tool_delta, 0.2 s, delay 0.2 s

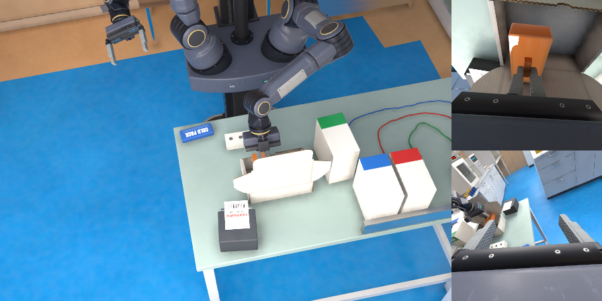R -403 1337 1319, 23 28 -93, -93 34 -13, 110. L 32 1520 987, 7 93 -37, 98 0 18, 11. Base. Camera 1659, -5 82 57, 100 6 0

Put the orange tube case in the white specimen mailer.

R500500500 L507501512500500500489 B500500500
